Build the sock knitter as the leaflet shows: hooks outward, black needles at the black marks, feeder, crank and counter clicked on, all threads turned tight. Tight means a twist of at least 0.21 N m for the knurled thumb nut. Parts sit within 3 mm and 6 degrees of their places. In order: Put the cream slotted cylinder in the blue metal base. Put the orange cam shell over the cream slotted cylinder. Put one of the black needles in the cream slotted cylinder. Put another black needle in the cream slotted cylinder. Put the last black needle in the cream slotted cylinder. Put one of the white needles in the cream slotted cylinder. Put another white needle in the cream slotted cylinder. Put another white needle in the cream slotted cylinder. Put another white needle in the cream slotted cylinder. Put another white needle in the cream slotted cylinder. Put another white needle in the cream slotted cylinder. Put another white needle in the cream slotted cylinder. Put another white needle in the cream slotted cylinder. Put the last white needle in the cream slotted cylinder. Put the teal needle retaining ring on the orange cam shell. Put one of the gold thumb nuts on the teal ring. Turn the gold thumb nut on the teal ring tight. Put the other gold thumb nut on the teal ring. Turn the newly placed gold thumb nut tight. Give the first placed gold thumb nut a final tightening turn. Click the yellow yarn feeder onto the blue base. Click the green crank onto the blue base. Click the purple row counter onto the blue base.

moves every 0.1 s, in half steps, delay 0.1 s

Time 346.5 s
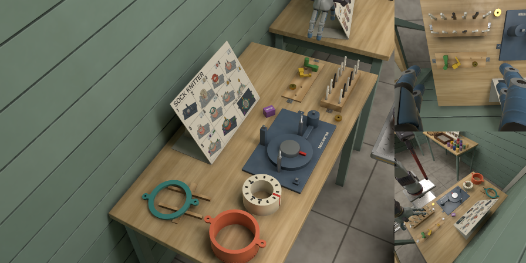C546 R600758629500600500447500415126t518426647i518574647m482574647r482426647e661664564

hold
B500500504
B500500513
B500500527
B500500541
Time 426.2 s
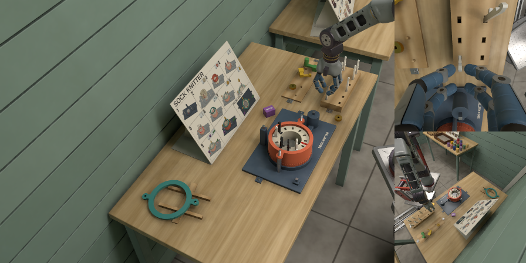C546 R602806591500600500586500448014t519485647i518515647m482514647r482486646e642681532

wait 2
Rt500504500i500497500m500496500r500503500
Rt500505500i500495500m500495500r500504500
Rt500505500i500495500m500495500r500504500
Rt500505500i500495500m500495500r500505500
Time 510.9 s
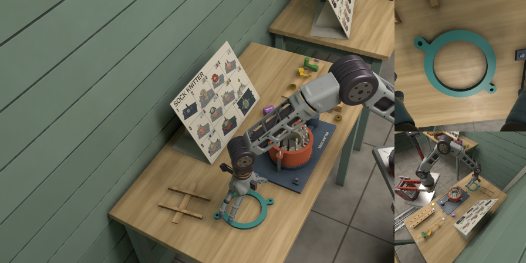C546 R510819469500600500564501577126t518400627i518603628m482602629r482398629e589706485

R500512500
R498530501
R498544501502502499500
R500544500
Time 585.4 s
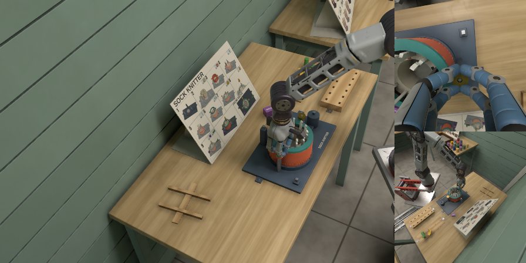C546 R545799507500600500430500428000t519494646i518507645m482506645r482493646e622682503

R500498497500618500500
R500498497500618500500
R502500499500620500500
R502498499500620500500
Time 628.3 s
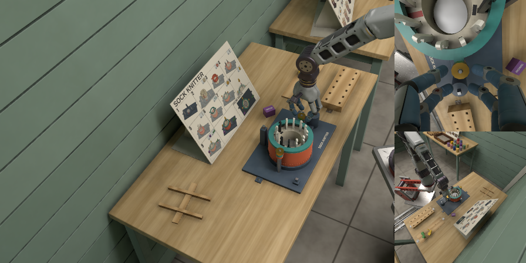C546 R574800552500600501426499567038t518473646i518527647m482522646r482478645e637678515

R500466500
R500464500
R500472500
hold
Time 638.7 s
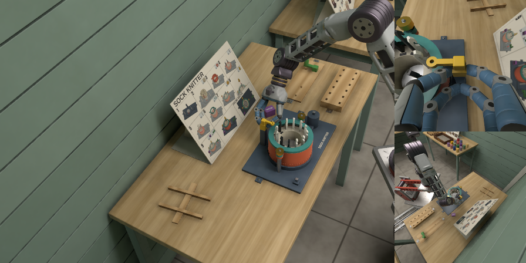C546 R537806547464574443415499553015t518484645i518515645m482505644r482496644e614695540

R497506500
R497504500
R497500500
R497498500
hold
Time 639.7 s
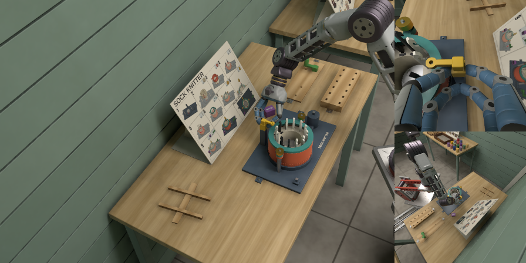C546 R536806547465575444415500553023t518478645i518517644m482505644r482496644e614695539

Rt500500501i500506501
Rt500506502i500501502
Rt501512502i500498502
Rt501509500
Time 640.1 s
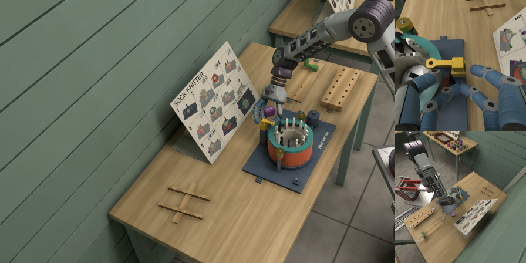C546 R536805547465575444415500553032t518476645i518524644m482505644r482496644e614695539

Rt500501500i500498501
Rt500497498
Rt499495498
Rt499494497i500499500
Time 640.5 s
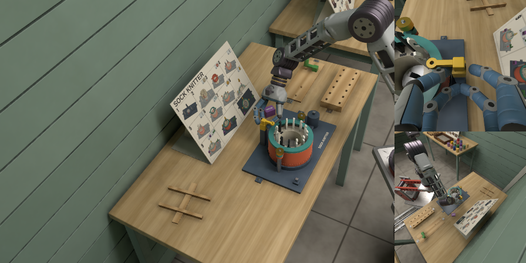C546 R536805547465575444415500553026t518480646i518522646m482505644r482496644e614695539

Rt500497500
R504494505t500500501
R508484511t501502502
R512476519t500502502
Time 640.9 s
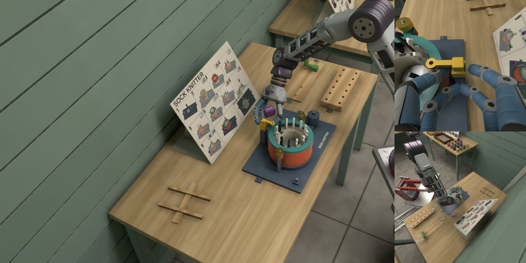C546 R537805547465575444415500553030t518476645i518521646m482505644r482496644e614695539

R512474519t500501501
R509480516
hold
hold
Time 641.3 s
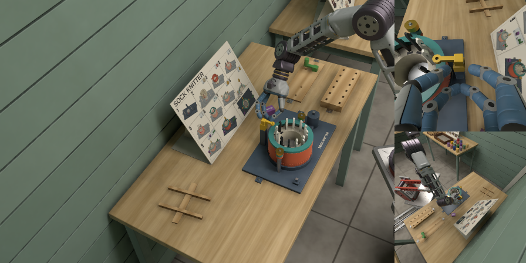C546 R539800551465575444415499553028t518478647i518521646m482505644r482496644e617693539

R500500500
hold
R502500503t500503500i500498501m500476484r500524484
R513502520500502497500t500499500i500502501m500518502r500482502
R529506541499504496500t500495500i500506500m500524502r500476502
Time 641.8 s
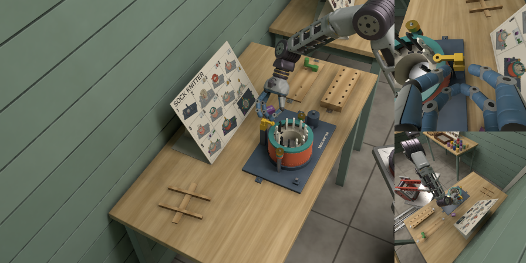C546 R539800551465575444415500553027t518478647i518521646m482505645r482495645e617693539

R548508569500510487500t500492500i500509500m500526502r500474502
R562510591500520477500i500507500m500517501
R570510605502532463500r500493500
R573512608503542455500m500502500
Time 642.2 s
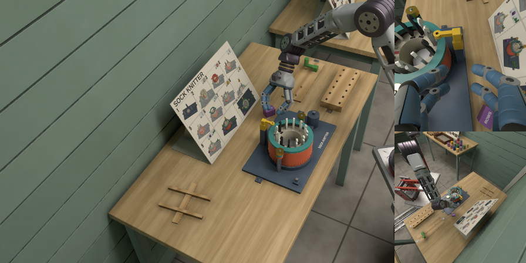C546 R550802567468579447422509561041t518472647i518528647m482530646r482470646e621694547

R571512607505548451500
R573514608507552450500
R573514608511554452500m500499500
R573512608512556453500r500501500
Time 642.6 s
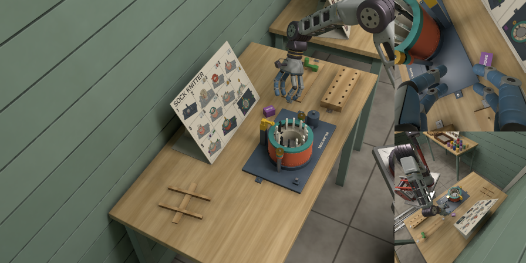C546 R563804586479588457448527581042t518471647i518529647m482530646r482470646e624696551

R571512607514556456500
R571514607517558457500
R571514607520558460500
R571514607521558461500
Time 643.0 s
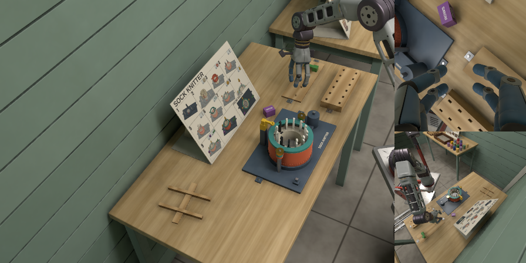C546 R578807608493595471492528596042t518471647i518529647m482530646r482470646e627699558

R573514608523558465500
R571514607526556468500
R570514605523546475500
R566514600518534484500
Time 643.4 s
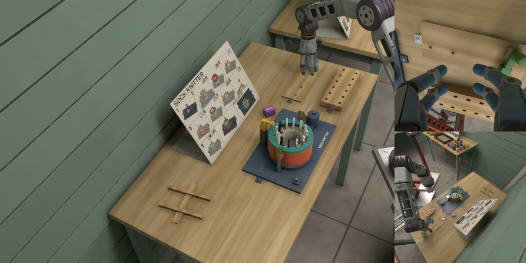C546 R593810631508599485536511593042t518471647i518529647m482530646r482470646e628705566

R555512582511520492500
R536510558506510495500
R517506529
R506502511
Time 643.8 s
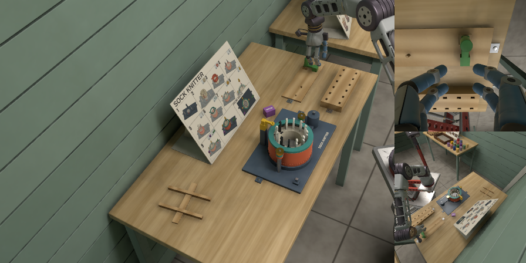C546 R604812648514599492552500585042t518471647i518529647m482530646r482470646e631711574

R501498502
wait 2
Rt500503500i500496500m500497500r500503500
Rt500505500i500495500m500495500r500505500
Ri500495500
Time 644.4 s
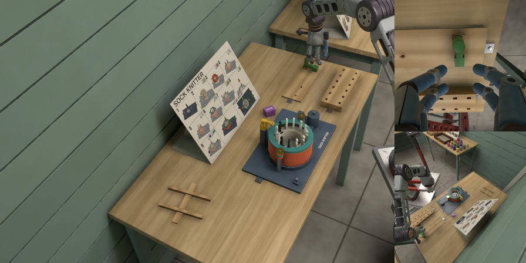C546 R605813649514599492552499585041t518472647i518529647m482529646r482471646e631712575

Rt500503500i500496500m500495500r500504500
Rt500508498i500488497m500489497r500511497
Rt500501500i500499500m500499500r500501500
Rm500501500r500500501
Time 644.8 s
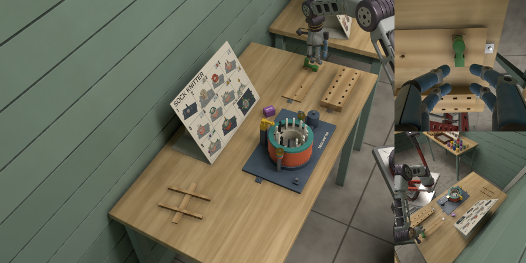C546 R605813649514599492552499585029t518477646i518522646m482522646r482477646e631712575

Rm500504502
hold
hold
R503520498499500498500
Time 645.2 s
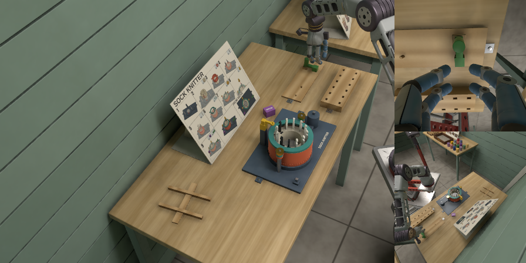C546 R605813649514599492552499585030t518477646i518523647m482523647r482477647e631712575

R506538495
R508548494
R506542495499500498500
R505538496
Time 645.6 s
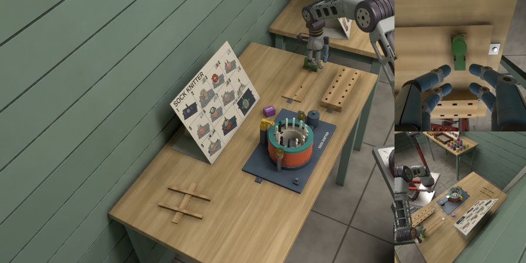C546 R606820648515599492552499585030t518477646i518523647m482523647r482477647e631714576

R505532496
R503518498
hold
R500500500
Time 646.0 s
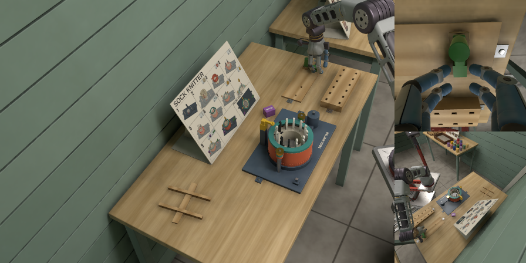C546 R607825648515598491552499585030t518477646i518523647m482523647r482477647e630716578

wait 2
Rt500503500i500497500m500496500r500504500
Rt500505500i500495500m500494500r500506500
hold
Rt500505500i500495500m500494500r500506500
Rt500505500i500495500m500494500r500506500
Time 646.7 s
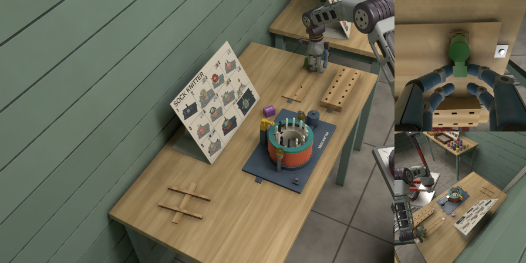C546 R607825648515598491552499585021t518482647i518518647m482518647r482483647e630716578

Rt501500500i500499500m500494500r500506500
Rt500499500m500494500r500506500
Rm500494500r500506500
Rm500494500r500506500
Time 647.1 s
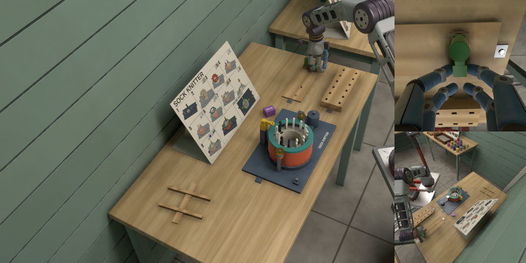C546 R607825648515598491552499585021t519482647i518518647m482512647r482489647e630716578

Rm500494500r500506500
Rt500508498i500490497m500491496r500509496
Rt500521491i500471486m500474484r500526484
Rt500532482i500457472m500461468r500539468
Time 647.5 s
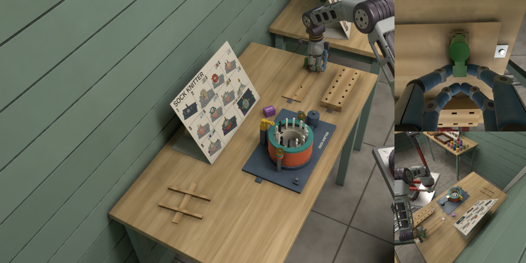C546 R607825648515598491552499585017t518484647i518517647m482506646r482495646e630716578

Rt500533479i500454467m500459464r500541464
R499490498t500534479i500454467m500458465r500542465
R498474494t500533480m500459466r500541466
R493460470500506500500t500532481i500453467
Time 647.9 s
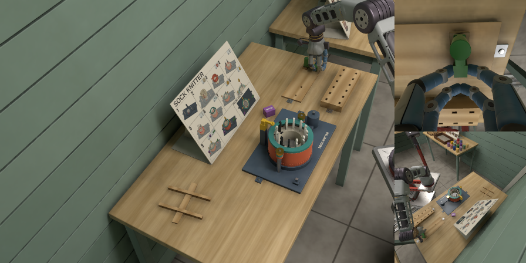C546 R607823647515598491552499585015t518485646i518516646m482505645r482496645e631715577

R483458438501514502500
R475460408502532503500
R470464392504552502500
R468466386505566504500
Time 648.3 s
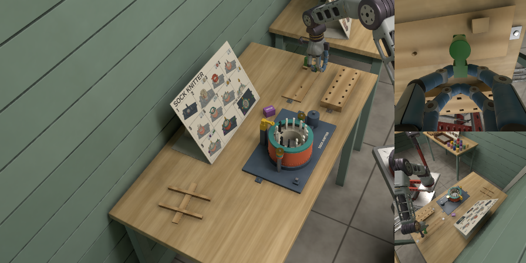C546 R603816634513599491565499576015t518485646i518516646m482505645r482496645e631706569

R467470384505570504500
R471472386502572503500
R471474386500574503500
R469474387498574504500
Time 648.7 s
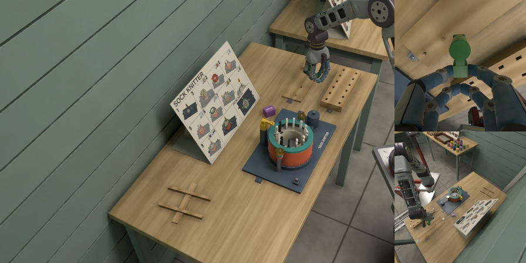C546 R597810610506599489593499536015t518485646i518516646m482505645r482496645e633693553

R469476387498574504500
R469478387497574502500
R470478385494574502500
R468480386493568500500
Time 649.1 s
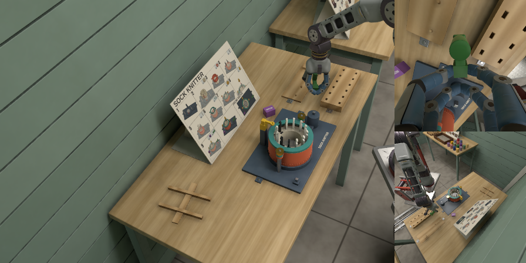C546 R590805584496599487598501478015t518485646i518516646m482505645r482496645e637683534

R469482383493560500500
R471490396494544502500
R478498419496524501500
R486504453497510500500
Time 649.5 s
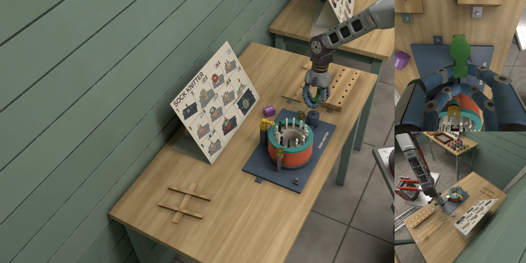C546 R584802565491599486586501449015t518485646i518516646m482505645r482496645e640679524

R494504479
hold
R500500500
hold
R500500500
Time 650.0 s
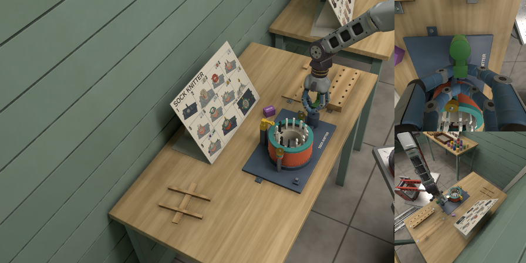C546 R583803560491599485585500447015t518485646i518516646m482505645r482496645e641678521

R500504500
R498510501503500498500
R498512501504500495500
R499512498504500495500
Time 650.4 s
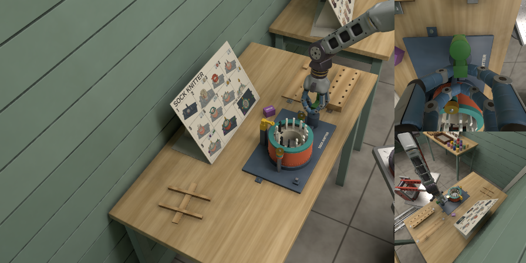C546 R583804561492599487585500448015t518485646i518516646m482505645r482496645e640679522

R499512498
R500512500
R500512500
R500512500
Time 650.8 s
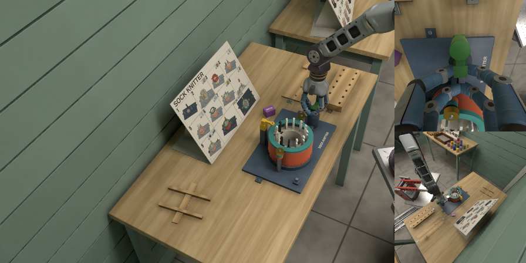C546 R583807561494599488585499447015t518485646i518516646m482505645r482496645e638679523

R500512500
R500512500
R500512500
R500512500
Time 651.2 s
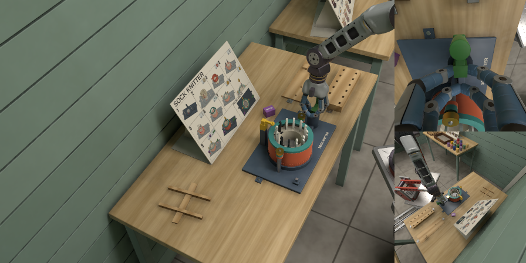C546 R583809560494599487585499447015t518485646i518516646m482505645r482496645e637680524

R500512500
R500512500
R500516500
R500520500
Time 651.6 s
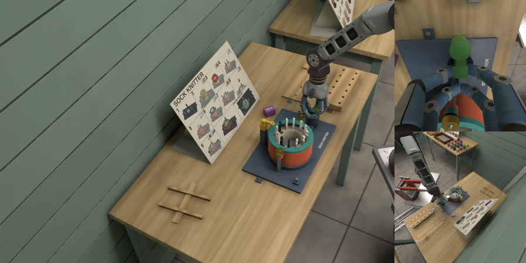C546 R583810561494599488585499447015t518486645i518516646m482505645r482496645e636680524

R500514500
R500510500
R500508500
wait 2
R500502500
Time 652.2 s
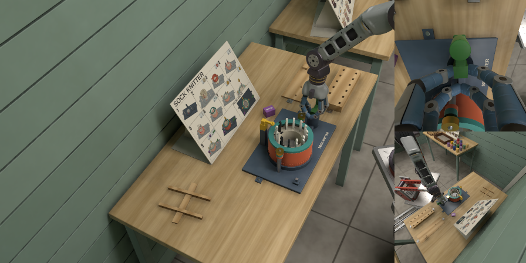C546 R583810560494599488585499447015t518486645i518516646m482505645r482496645e636680525

R500498500
R501498502
hold
hold
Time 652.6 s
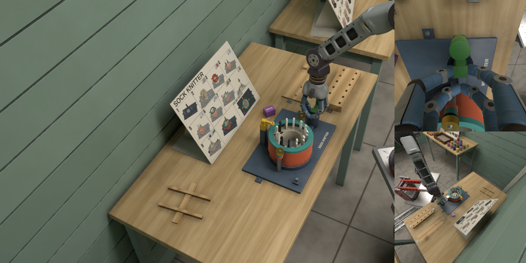C546 R583810560494599488585499447015t518485645i518516646m482505645r482496645e636680524

R500498500t500518492i500473488m500476486r500524486
Rt501500500i500499500m500499500r500501500
Rt500499500i500500501m500501500r500499500
Ri500500499
Rt500500499i500500499m500500499r500500499
Rt500500499i500500499
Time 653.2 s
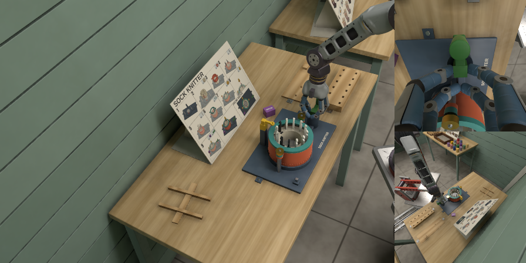C546 R583810560494599488585499447020t518483646i518519646m482507646r482493646e636680524

Rt500496500i500504500m500504500r500496500
Rt500492501i500506500m500510501r500490501
Ri500506500m500513501r500486501
Rt500496501i500502500m500511501
Rt501500500i500499500
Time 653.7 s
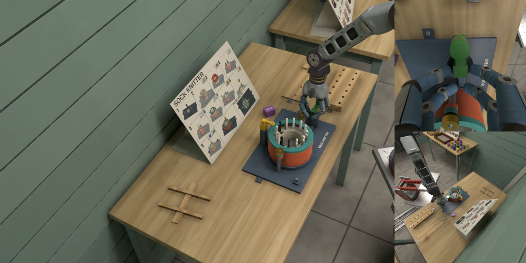C546 R583810560494599488585499447032t518476646i518524646m482515646r482485646e636680524

Rt501502500
R501492502t500503500i500498500
R501480504m500501500
R501470504t500501500
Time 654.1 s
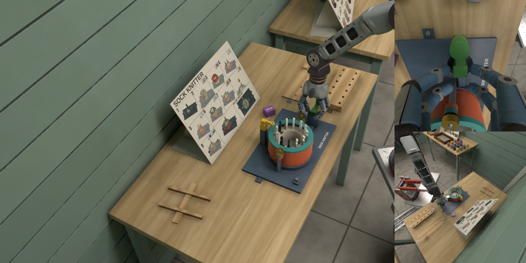C546 R583809561494599488585499447029t518477647i518523646m482521647r482479647e637680524

R501466504
R501474502
R501486502
hold
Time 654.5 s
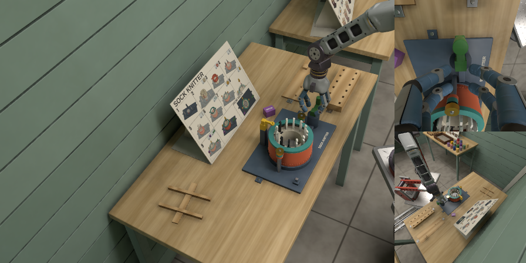C546 R583803561494599488585499447028t519478647i518522646m482522647r482479647e640679522

hold
hold
R484494515498504501500t500497500i500503500m500504500r500496500
R465488534498510507500t500495500i500505500m500505500r500494500
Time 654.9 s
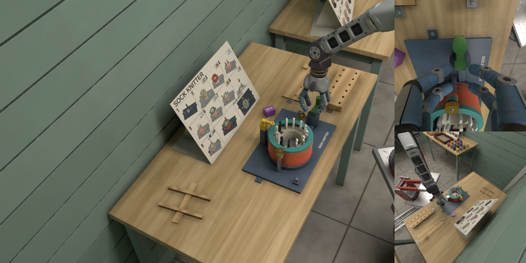C546 R583803561494599488585499447028t519478647i518522646m482522647r482479647e640678521

R442494556492526516500r500495500
R428506570486542528500
R415520580478554534500
R412528580475556537500
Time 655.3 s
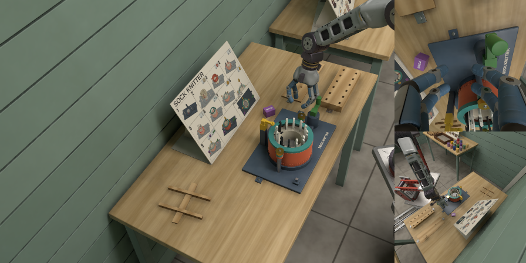C546 R568803575474595483568505427038t519473647i518527646m482527647r482473647e634683532

R410542574471554535500
R417548563471548532500
R436550541480532523500
R457542520490516513500
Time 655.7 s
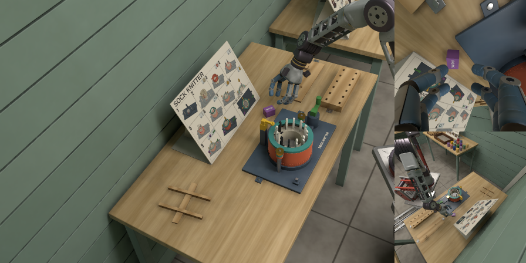C546 R552810587451584478542501409038t519473647i518527646m482527647r482473647e627691545

R477526503
R490510500500502503500
hold
hold
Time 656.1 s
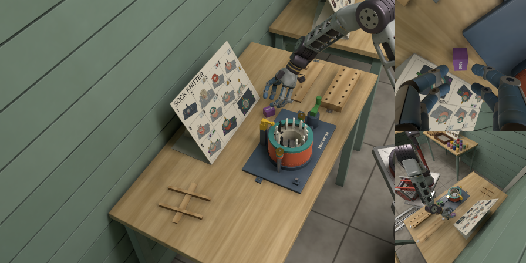C546 R548815588447582478539500408038t519473647i518527646m482527647r482473647e623696551

hold
R492516496
R483532491
R476540488
R480534490
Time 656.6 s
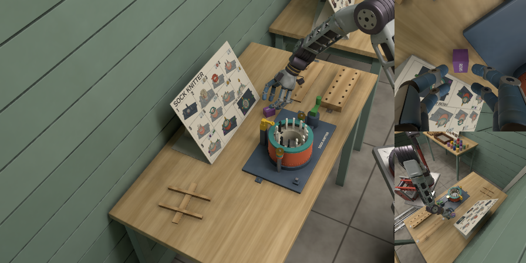C546 R546818587447582478538500408038t519473647i518527646m482527647r482473647e621697552

R481530492
R484526492
R489514496
hold
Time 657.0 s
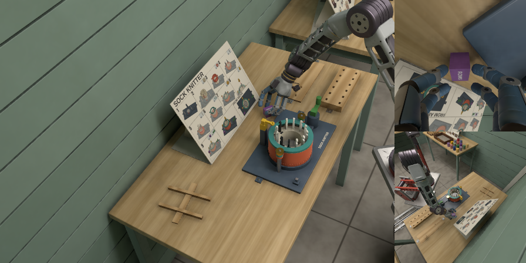C546 R542824585447582478539500408038t519473647i518527646m482527647r482473647e617701553

hold
R500502500
hold
Rt500504500i500497500m500496500r500504500
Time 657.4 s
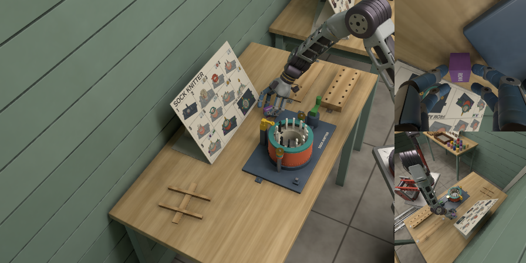C546 R542825585447582478538500408038t519473647i518527646m482527647r482473647e616701554

Rt500505500i500495500m500495500r500505500
Rt500505500m500495500r500505500
R500498500t500505500i500495500m500495500r500505500
Rt500505500i500495500m500495500r500505500
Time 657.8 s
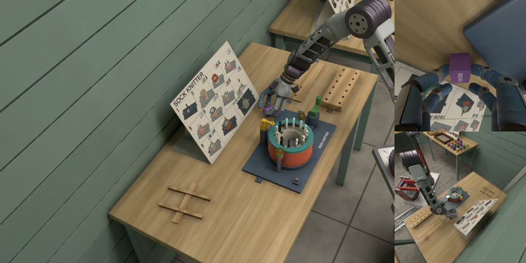C546 R542825585447582478538500408029t519478647i518523647m482522647r482478647e616701554

Rt499500500i500500501m500495500r500505500
Rt500499500i500500499m500495500r500505500
Ri500500499m500495500r500505500
Rm500495500r500505500
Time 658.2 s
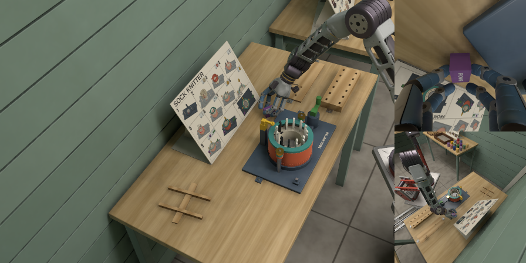C546 R542825585447582478538500408029t518478647i518523647m482516647r482484647e616701553

Rm500495500r500505500
Rm500494500r500505500
Rm500494500r500505500
Rm500494500r500505500
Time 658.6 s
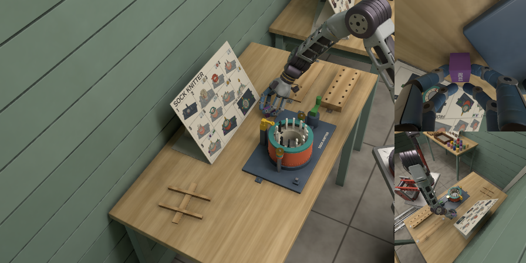C546 R542825585447582478538500408029t519478647i518523646m482510647r482490647e616701553

Rm500494500r500505500
Rt500502499i500499500m500498499r500502499
Rt500516494i500479493m500481489r500519490
Rt500529487i500462481m500465475r500535476
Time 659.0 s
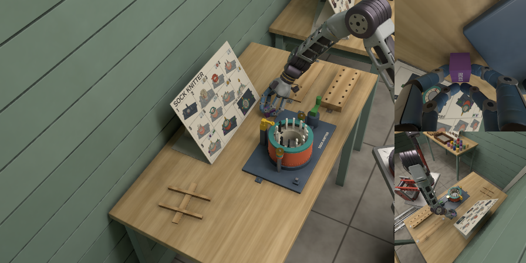C546 R542825585447582478538500408028t519479647i518523646m482506647r482493647e616701553

Rt500535480i500453469m500457463r500543464
R500488500t500534481i500454470m500458465r500542465
R502466499i500453470
R504438482507492500500
